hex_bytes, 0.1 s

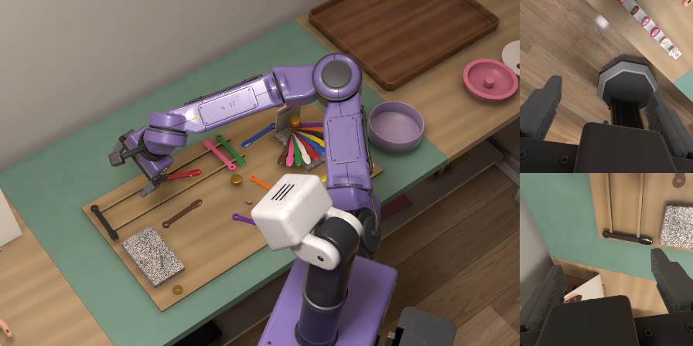R -208 1470 1100, -41 90 18, 62 41 -66, 94. L -395 1329 545, 0 100 0, 37 0 93, 94. Base. Camera 1655, 3 80 60, 100 -4 0

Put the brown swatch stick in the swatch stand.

89388981B71D866810000800800800800800800000800800800
